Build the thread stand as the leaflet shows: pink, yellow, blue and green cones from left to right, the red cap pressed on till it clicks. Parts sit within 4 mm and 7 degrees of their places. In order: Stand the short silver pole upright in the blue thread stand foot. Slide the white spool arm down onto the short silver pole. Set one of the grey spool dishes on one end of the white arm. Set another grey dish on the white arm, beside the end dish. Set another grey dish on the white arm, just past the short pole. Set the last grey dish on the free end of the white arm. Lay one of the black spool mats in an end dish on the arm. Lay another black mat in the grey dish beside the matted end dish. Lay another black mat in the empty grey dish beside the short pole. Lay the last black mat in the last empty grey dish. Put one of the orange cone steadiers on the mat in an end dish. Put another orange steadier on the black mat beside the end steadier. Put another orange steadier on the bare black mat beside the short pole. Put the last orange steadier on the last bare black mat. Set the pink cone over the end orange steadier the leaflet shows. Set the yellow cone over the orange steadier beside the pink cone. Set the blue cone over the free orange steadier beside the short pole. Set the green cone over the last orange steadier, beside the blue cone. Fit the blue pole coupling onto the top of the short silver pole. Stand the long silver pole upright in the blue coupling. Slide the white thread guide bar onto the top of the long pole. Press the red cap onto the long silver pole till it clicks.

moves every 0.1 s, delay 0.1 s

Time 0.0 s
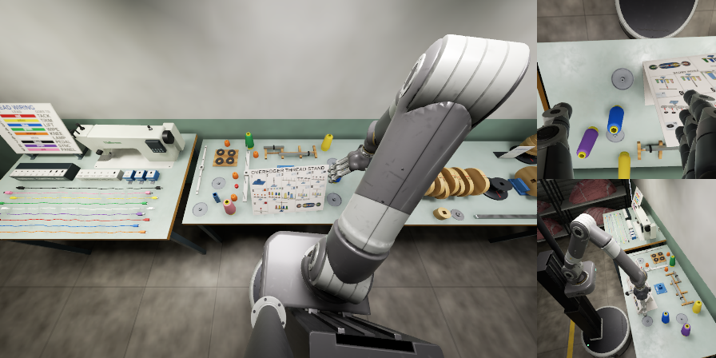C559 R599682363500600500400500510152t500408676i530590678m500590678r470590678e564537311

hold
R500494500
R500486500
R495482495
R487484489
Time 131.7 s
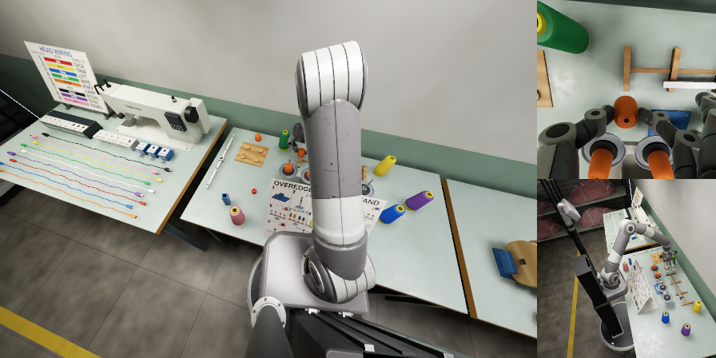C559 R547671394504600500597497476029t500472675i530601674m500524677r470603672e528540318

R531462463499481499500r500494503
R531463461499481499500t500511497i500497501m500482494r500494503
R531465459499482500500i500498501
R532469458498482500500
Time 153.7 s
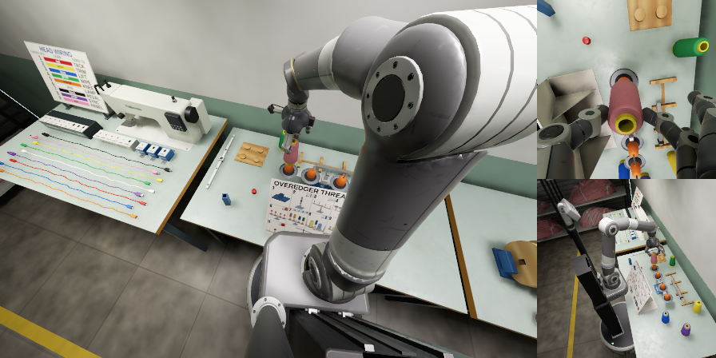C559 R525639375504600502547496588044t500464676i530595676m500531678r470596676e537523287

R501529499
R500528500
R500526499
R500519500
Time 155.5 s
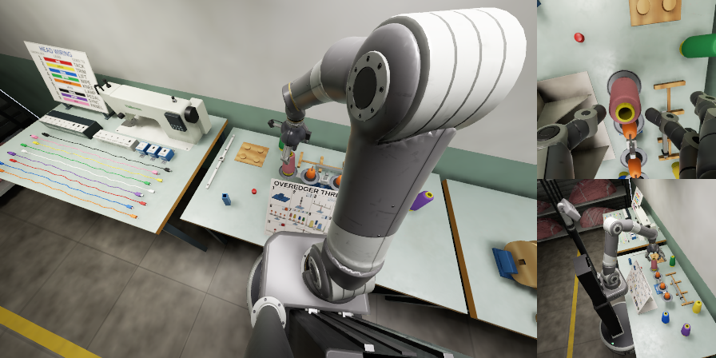C559 R526650374504600503547496588069t500452676i530606670m500545678r470606671e536525292

R526477503499495500500t500487500i500515489r500516489
R541481505499491500500i500510492r500513490
R553487506500486500500i500507495
R558493506500483500500r500503497
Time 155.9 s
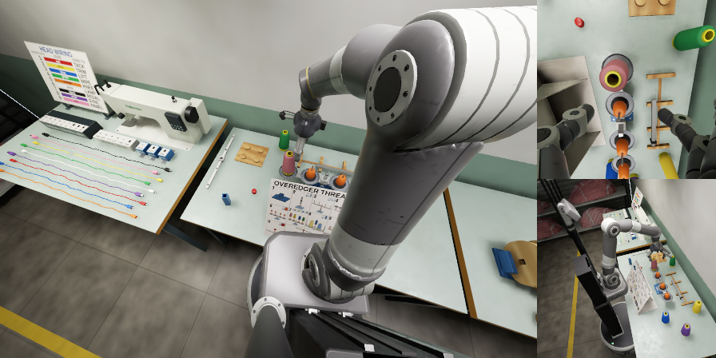C559 R542641376503600503534496594094t500440676i530623658m500557678r470621660e540524288

R559498506500483500500m500501500r500505496
R559502506500482500500
R560504505500482500500i500502498r500503497
R559506505500482500500
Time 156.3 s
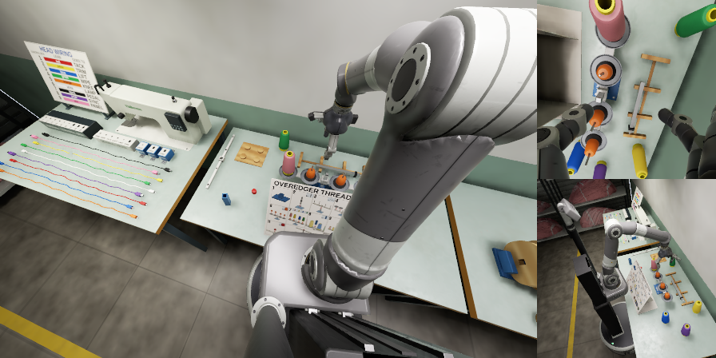C559 R565641378502600503511496599095t500440676i530623659m500558678r470624657e545524290

R558508506500482500500e515509519
R558509506500482500500
R558510506500482500500
R559510506500482499500
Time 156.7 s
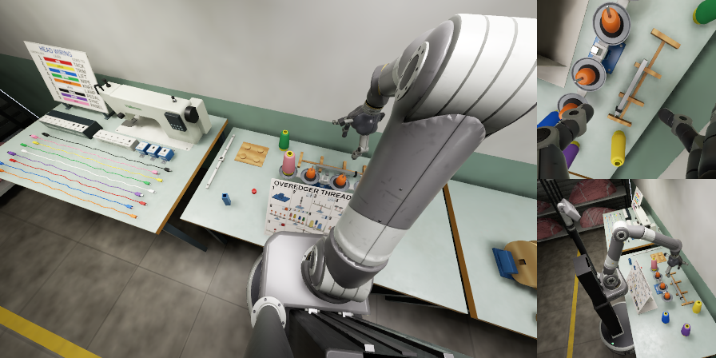C559 R594645381500600503480497598095t500440676i530623659m500558678r470624657e555530301

R558511506500482499500
R557511506501482500500
R557512506501482500500
R558513505500483500500
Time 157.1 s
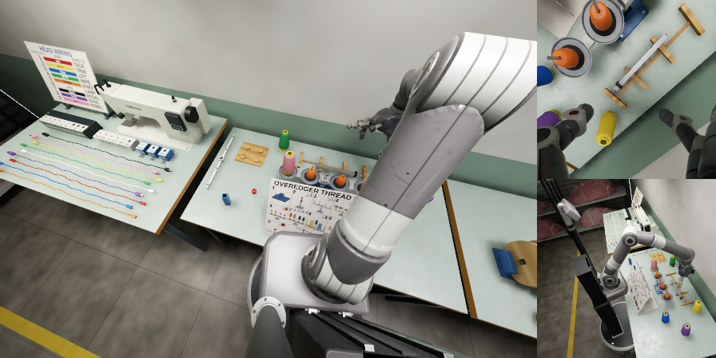C559 R620650383498600503454497589095t500440676i530623659m500558678r470624657e569538309

R557514506500482499500
R556516506501482499500
R554518506501484500500
R546523505500488499500
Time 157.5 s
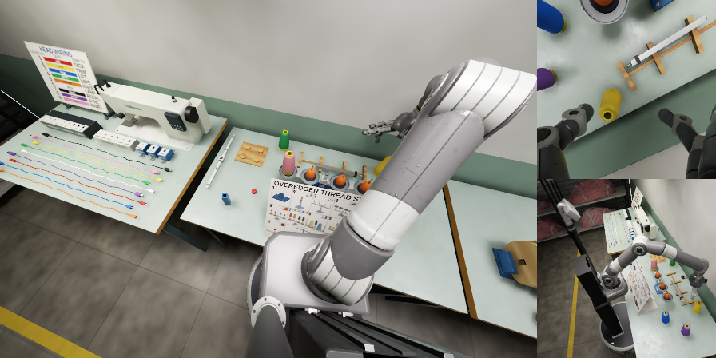C559 R645657385497600502432496573095t500440676i530623659m500558678r470624657e586551316

R535527504500492499500
R519525502
R508520501
R501510500
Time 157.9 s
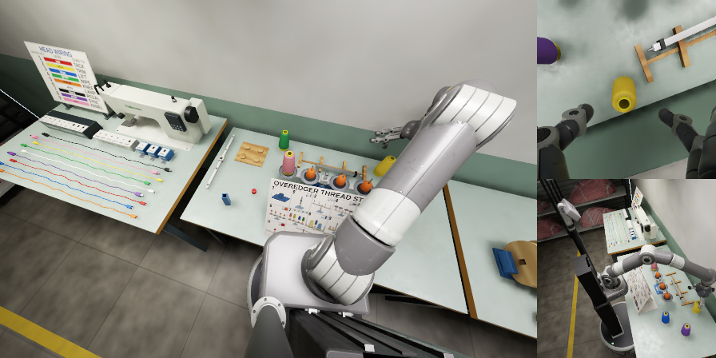C559 R655668386497600502427497568095t500440676i530623659m500558678r470624657e594561319

hold
R500499500
R500500500
R500502500t500504500i500502498m500496500
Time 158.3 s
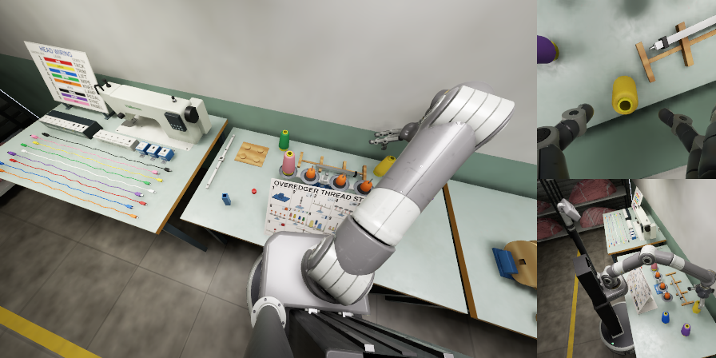C559 R655669386498600502427497568095t500440676i530623659m500558678r470624657e594560319

R500511500t500512500m500488500
R500521499m500488500
R500525499t500509500m500488500
R500523500t500511500m500488500
